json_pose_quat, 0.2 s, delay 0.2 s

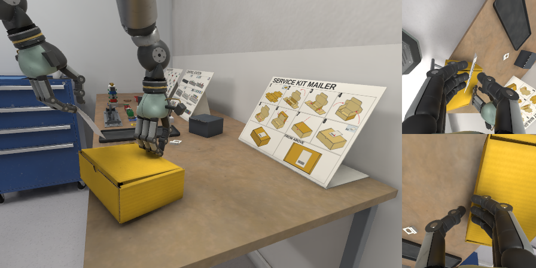R 630 -13 92, 0 1 -100, -100 -3 0, 8, tips 0 -15 145, 23 13 147, 0 10 145, -23 11 145. L 511 166 204, 41 -1 -91, 91 2 41, 14, tips 0 25 145, 23 -11 147, 0 -7 144, -23 -12 147. Base. Camera 232 -413 310, 80 52 -31, 55 -83 3
{"right": {"position": [0.630, -0.013, 0.092], "rotation": [0.003, -0.717, 0.697, 0.001], "gripper": 0.008, "thumb": [0.000, -0.015, 0.145], "index": [0.023, 0.013, 0.147], "middle": [0.000, 0.010, 0.145], "ring": [-0.023, 0.011, 0.145]}, "left": {"position": [0.511, 0.166, 0.204], "rotation": [0.151, 0.687, 0.696, 0.144], "gripper": 0.014, "thumb": [0.000, 0.025, 0.145], "index": [0.023, -0.011, 0.147], "middle": [0.000, -0.007, 0.144], "ring": [-0.023, -0.012, 0.147]}, "base": [0.000, 0.000, 0.000]}

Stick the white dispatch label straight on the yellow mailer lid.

{"right": {"position": [0.630, -0.013, 0.082], "rotation": [-0.001, -0.716, 0.698, -0.005], "gripper": 0.015, "thumb": [0.000, -0.016, 0.145], "index": [0.023, 0.013, 0.146], "middle": [0.000, 0.018, 0.148], "ring": [-0.023, 0.017, 0.150]}, "left": {"position": [0.518, 0.185, 0.213], "rotation": [0.132, 0.691, 0.699, 0.127], "middle": [0.000, -0.007, 0.143]}}
